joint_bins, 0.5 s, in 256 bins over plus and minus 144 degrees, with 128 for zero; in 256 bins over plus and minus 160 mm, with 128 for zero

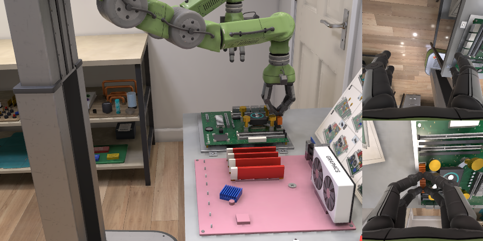R joints -28 27 26 37 145 107 -9, 560 57 67, 2 0 -100, -100 -7 -2, 0, tips 18 -6 146, 18 8 147, -18 9 147, -18 -8 147. L joints 24 -11 50 79 74 -163 147, 435 356 168, 0 0 -100, 13 -99 0, 126, tips 18 74 147, 18 -74 147, -18 -74 147, -18 74 147. Torso joints 784. Base. Camera 368 -1186 588, -8 91 -41, 100 7 -4

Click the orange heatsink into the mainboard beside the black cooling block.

128 132 123 125 130 124 129 0 128 128 128 128 128 128 128 128 128 128 128 128 128 128 128 128 128 128 128 255 128 128 128 128 128 128 128 128 128 128 128 128 128 128 128 128
